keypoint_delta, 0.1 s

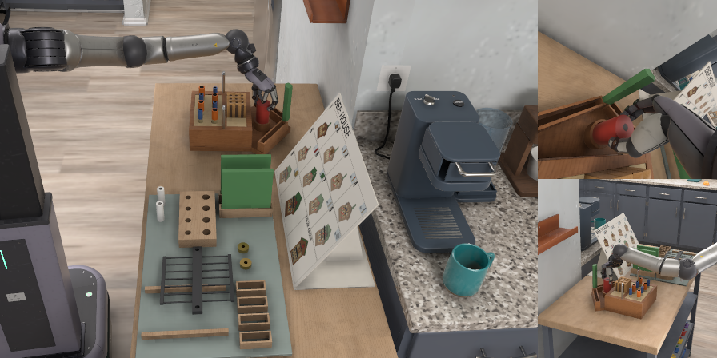R 43 977 1484, -2 100 -1, 86 1 -51, 34, tips 13 16 104, 20 62 105, 6 62 105, -8 36 47. Base. Camera 1897, 4 65 76, 100 -6 0

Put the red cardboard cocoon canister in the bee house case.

R501507500512500493487500508t501515497i499494499m500494498r500500500 B500500500
